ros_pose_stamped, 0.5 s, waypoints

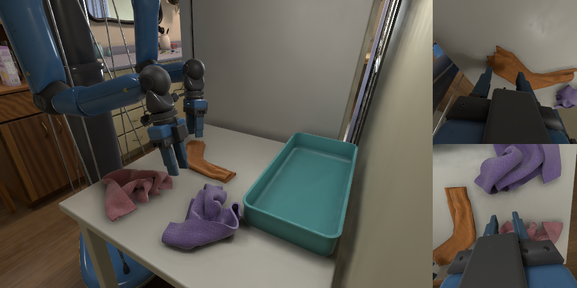R 458 -127 878, 27 -4 -96, 3 -100 5, 33. L 329 121 855, 10 -18 -98, 89 -42 17, 54. Base. Camera 824 -530 1218, -47 76 -45, 85 53 0
right_pose: {position: {x: 0.4579, y: -0.1266, z: 0.8783}, orientation: {x: 0.990, y: 0.020, z: 0.135, w: 0.023}}
right_gripper: {position: 0.0331}
left_pose: {position: {x: 0.3294, y: 0.1214, z: 0.8551}, orientation: {x: 0.843, y: 0.527, z: -0.004, w: 0.105}}
left_gripper: {position: 0.0541}
base: {forward: 0.0000, left: 0.0000, turn_left: 0.000}

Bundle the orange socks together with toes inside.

right_pose: {position: {x: 0.4197, y: -0.2265, z: 0.8783}, orientation: {x: 0.990, y: 0.082, z: 0.111, w: 0.041}}
left_pose: {position: {x: 0.3221, y: 0.1334, z: 0.8511}, orientation: {x: 0.959, y: 0.265, z: 0.025, w: 0.101}}
base: {forward: 0.0004, left: 0.0000, turn_left: 0.000}
